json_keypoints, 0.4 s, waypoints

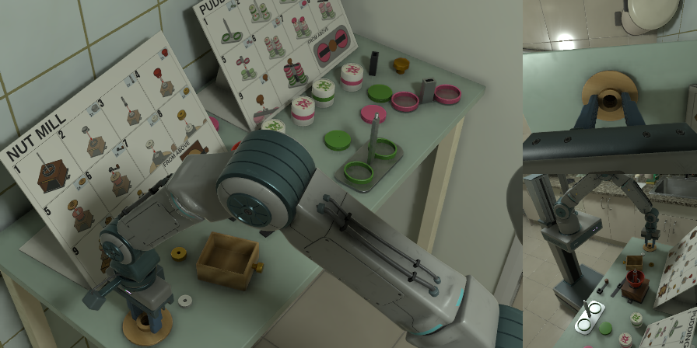R 573 220 25, 0 0 -100, 98 18 0, 35. Camera -113 550 1095, 54 -47 -70, -67 -74 -1
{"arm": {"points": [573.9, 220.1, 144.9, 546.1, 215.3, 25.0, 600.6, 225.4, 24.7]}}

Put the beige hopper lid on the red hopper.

{"arm": {"points": [575.5, 216.3, 189.2, 552.6, 212.4, 69.3, 597.3, 220.7, 69.1]}}
